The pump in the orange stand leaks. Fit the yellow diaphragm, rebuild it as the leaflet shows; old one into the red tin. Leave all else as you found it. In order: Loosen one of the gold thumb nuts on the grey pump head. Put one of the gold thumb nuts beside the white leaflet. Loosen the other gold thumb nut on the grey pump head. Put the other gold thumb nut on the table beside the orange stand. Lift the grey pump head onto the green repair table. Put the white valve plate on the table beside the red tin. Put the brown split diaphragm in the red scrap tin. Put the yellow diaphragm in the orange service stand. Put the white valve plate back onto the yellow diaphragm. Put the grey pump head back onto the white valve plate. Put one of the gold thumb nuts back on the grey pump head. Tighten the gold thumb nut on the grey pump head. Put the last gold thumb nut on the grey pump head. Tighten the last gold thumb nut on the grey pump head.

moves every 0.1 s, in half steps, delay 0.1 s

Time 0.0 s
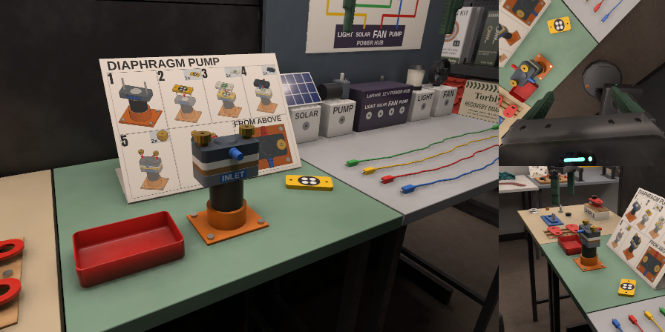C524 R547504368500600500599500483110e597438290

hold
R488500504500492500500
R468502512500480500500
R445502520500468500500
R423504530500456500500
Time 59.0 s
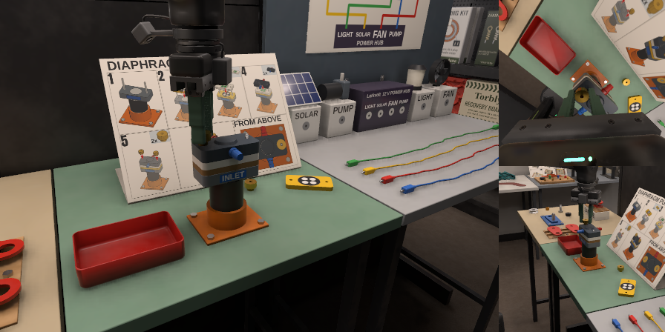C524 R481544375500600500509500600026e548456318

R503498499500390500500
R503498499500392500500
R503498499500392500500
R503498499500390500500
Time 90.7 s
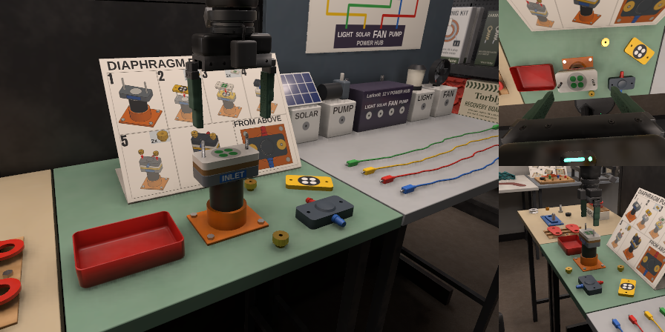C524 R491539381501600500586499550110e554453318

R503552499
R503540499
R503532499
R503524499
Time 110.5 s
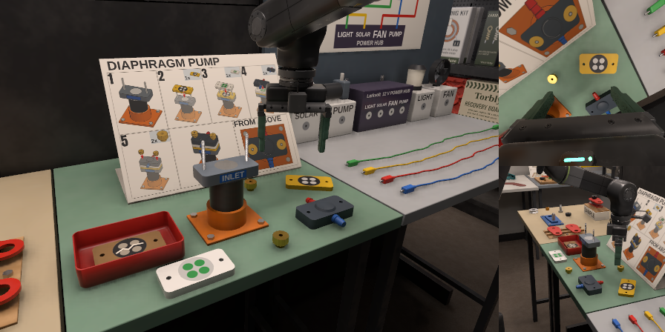C524 R523564412500600500600500499110e559459338

R553558539500510500500
R542550531500508500500
R523538516
R511528505
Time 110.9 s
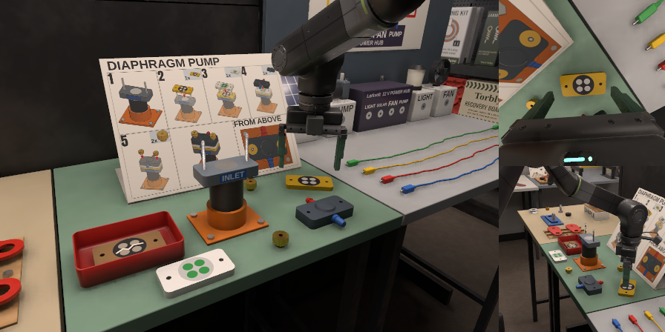C524 R533576420499600499600501492110e560465348

R503516499
R501508498
R499502497
hold
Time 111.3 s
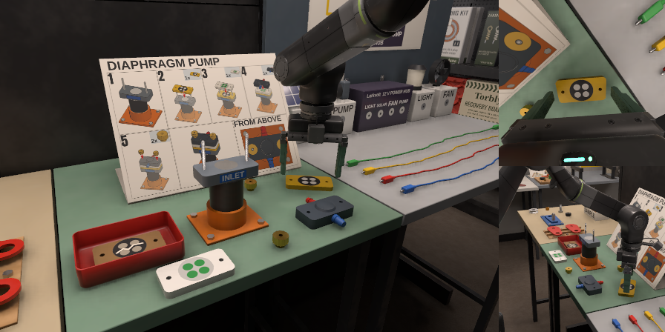C524 R534580421499600500600501492110e560467350

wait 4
R501498496
hold
hold
hold
R501510496
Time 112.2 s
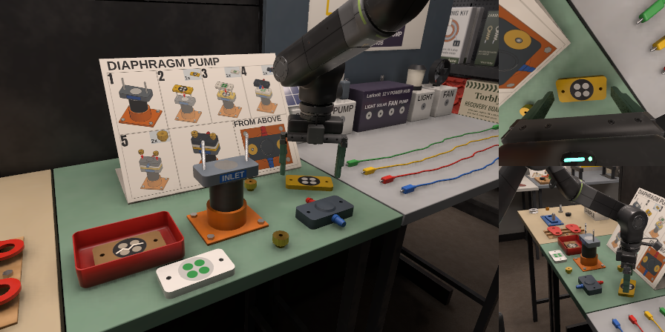C524 R533580421499600500600501492110e560467350

R501522496
R501526496
R501518498
R501508498
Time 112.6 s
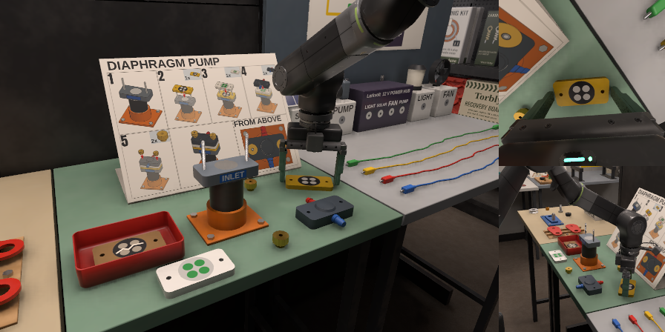C524 R533585420500600500600500492110e559469351

hold
hold
R501498498500502500460
R501498498500502500460
R501500498500500500460
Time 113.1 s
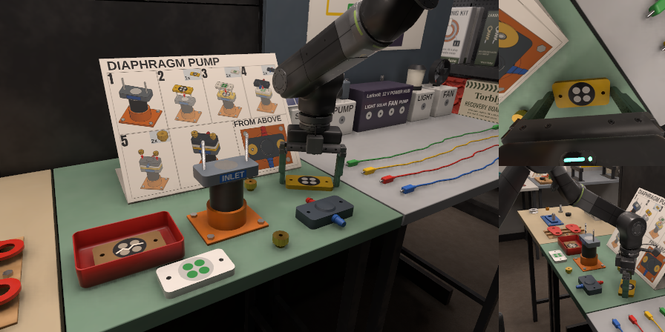C524 R533585420500600500600500491110e558469352

hold
R501498496501500498460
R501498496501500498490
R501498498500500500490
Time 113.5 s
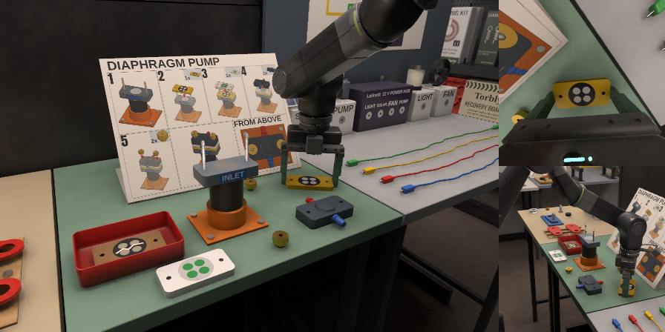C524 R533585420500600500600500491103e558469351

R501498498500500500490
R501498498
hold
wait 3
R501478498
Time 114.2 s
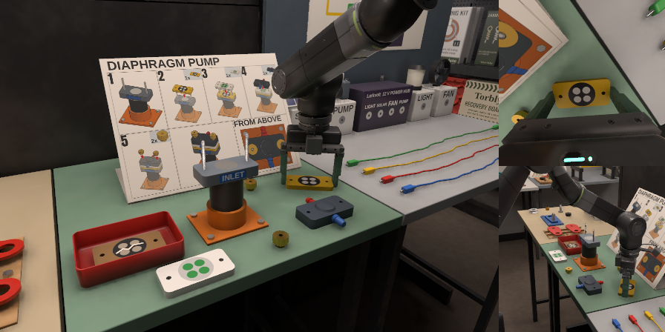C524 R533585420500600500600500491103e558469351

R501458498
R501454498
R502464497
R501482498
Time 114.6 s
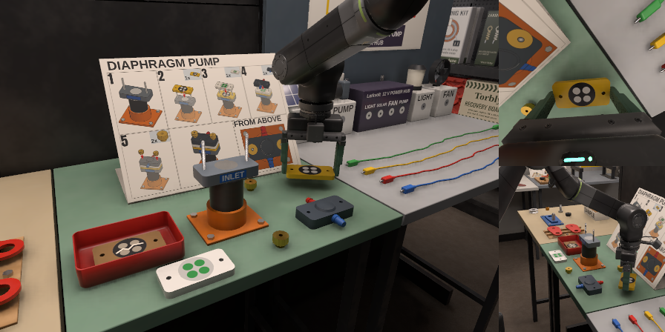C524 R533578420500600500600500491103e560466349

R501494498
hold
hold
R496478492
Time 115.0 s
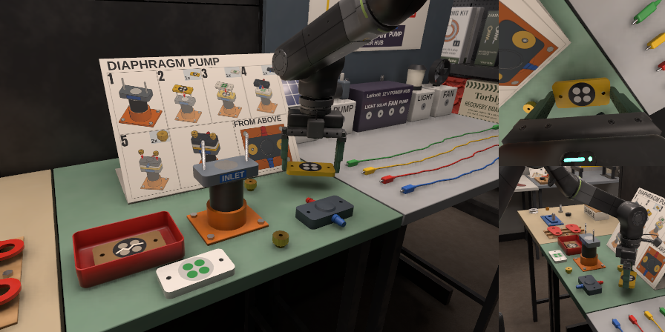C524 R533577420500600500600500491103e560466348

R490456486
R482432480
R477420477
R472412471500498500500
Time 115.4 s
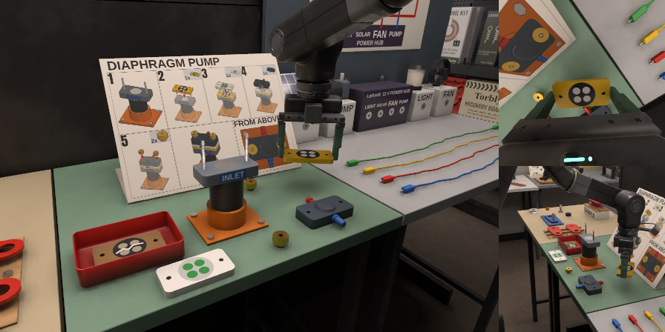C524 R530566417500600500600500491103e561462344

R466412464499494502500
R458418459499490502500
R450428453500484500500
R444442444500478500500
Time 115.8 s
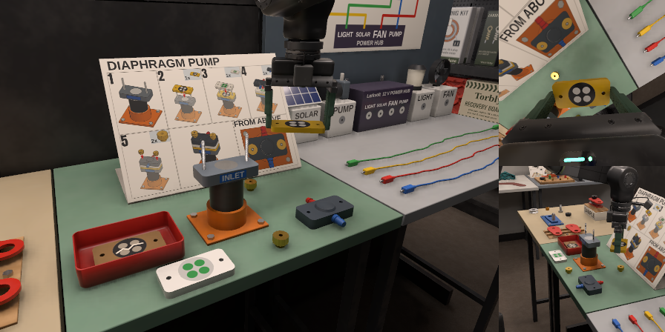C524 R522548409500600500600500497103e563456334

R436456438500472500500
R432472433500466500500
R430486432500462500500
R430494432499462502500
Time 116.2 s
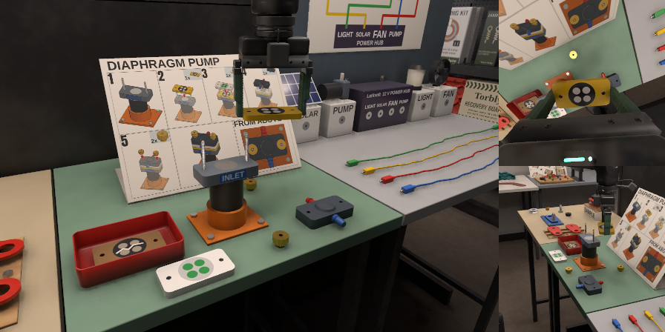C524 R507540396500600500598500520103e560452325

R432498436499464502500
R441500445500468500500
R453504455500474500500
R473512472499484502500
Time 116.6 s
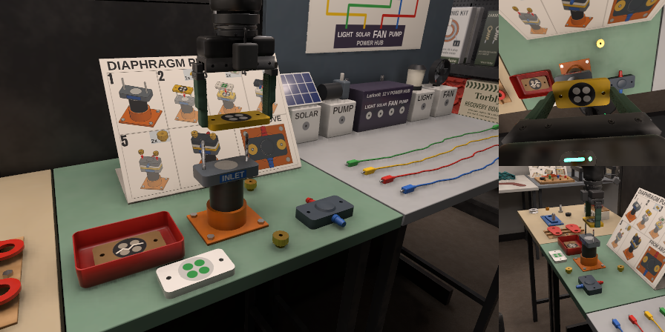C524 R493540383500600500589499545103e555453319

R489518488499492502500
R496516495
R499512497
R503512499
